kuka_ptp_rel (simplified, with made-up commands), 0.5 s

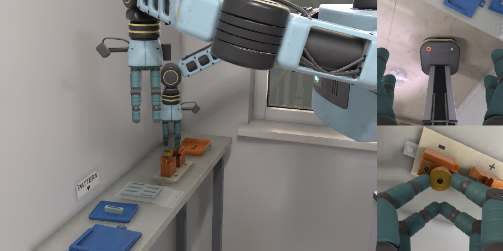R joints 69 80 -96 78 92 -64 -92, 412 -545 87, -1 0 -100, 2 100 0, 18, tips 18 -17 130, 19 17 131, -19 5 126, -19 -6 127. L joints 103 13 -88 78 -78 97 -23, 485 1 360, 0 0 -100, 0 -100 0, 112, tips 19 66 131, 19 -66 131, -19 -66 131, -19 66 131. Torso joints 786. Base. Camera 478 938 618, -8 -95 -30, -100 8 1

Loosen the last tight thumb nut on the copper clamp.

R: PTP_REL {A1 -3.31, A2 2.83, A3 2.94, A4 5.88, A5 -2.21, A6 0.66, A7 -53.88}
R: GRIP(16.4)
R: SET_thumb({thumb_x -0.1, thumb_y -21.7, thumb_z 9.4})
R: SET_index({index_x 0.0, index_y 30.8, index_z 16.4})
R: SET_middle({middle_x 0.0, middle_y 19.7, middle_z 11.2})
R: SET_ring({ring_x 0.0, ring_y -19.6, ring_z 10.8})
L: PTP_REL {A1 0.00, A2 -0.20, A3 -0.02, A4 -0.21, A5 -0.01, A6 0.02, A7 -0.02}
